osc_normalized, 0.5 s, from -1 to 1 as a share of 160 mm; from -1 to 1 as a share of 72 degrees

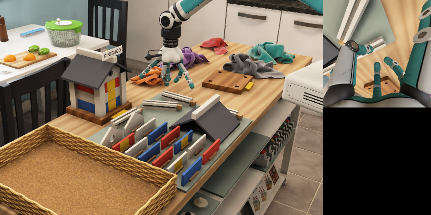R 702 145 89, 0 0 -100, 37 -93 0, 37, tips 0 -28 144, 112 -36 130, 15 21 145, -15 21 145, -111 -36 131. Base. Camera -343 1144 696, 66 -60 -45, -67 -74 1

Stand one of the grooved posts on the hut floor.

[0.041, 0.043, -0.124, 0.004, 0.002, -0.077, 0.42, 0.000, -0.072, 0.040, 0.040, -0.012, -0.034, 0.047, 0.064, 0.034, -0.047, 0.070, 0.034, -0.038, -0.012, -0.033, 0.000, 0.000, 0.000]
